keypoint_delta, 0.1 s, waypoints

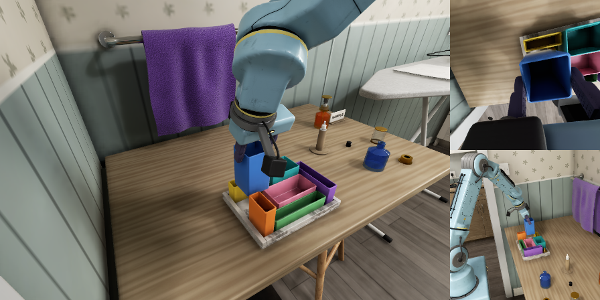R 22 222 346, -16 94 30, 88 0 47, 53. Base. Camera 385, -2 52 85, 100 4 0

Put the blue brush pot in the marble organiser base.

R501506499507500506489500498 B500500500
